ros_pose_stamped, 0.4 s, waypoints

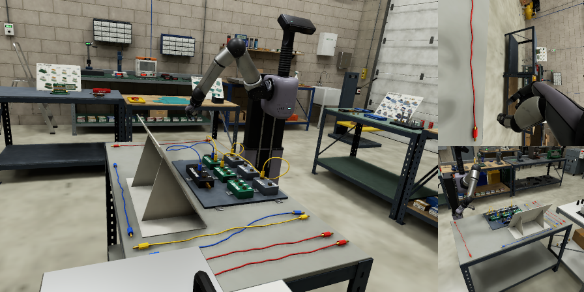R -50 -464 149, -30 39 -87, -79 -62 -1, 12, tips 13 22 104, 13 56 105, 5 36 62, -8 33 56. Base. Camera 1590 -775 503, -92 27 -29, 25 96 8
pose: {position: {x: -0.0502, y: -0.4641, z: 0.1489}, orientation: {x: -0.871, y: 0.421, z: 0.227, w: 0.114}}
gripper: {position: 0.0117}
thumb: {thumb_x: 0.0130, thumb_y: 0.0220, thumb_z: 0.1039}
index: {index_x: 0.0131, index_y: 0.0564, index_z: 0.1050}
middle: {middle_x: 0.0053, middle_y: 0.0364, middle_z: 0.0625}
ring: {ring_x: -0.0082, ring_y: 0.0335, ring_z: 0.0557}
base: {forward: 0.0000, left: 0.0000, turn_left: 0.000}

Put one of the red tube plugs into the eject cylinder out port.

pose: {position: {x: -0.1115, y: -0.3655, z: 0.0887}, orientation: {x: -0.731, y: 0.555, z: 0.315, w: 0.243}}
gripper: {position: 0.0127}
thumb: {thumb_x: 0.0131, thumb_y: 0.0218, thumb_z: 0.1039}
index: {index_x: 0.0131, index_y: 0.0563, index_z: 0.1050}
middle: {middle_x: 0.0053, middle_y: 0.0364, middle_z: 0.0626}
ring: {ring_x: -0.0082, ring_y: 0.0335, ring_z: 0.0558}
base: {forward: 0.0001, left: 0.0000, turn_left: 0.000}
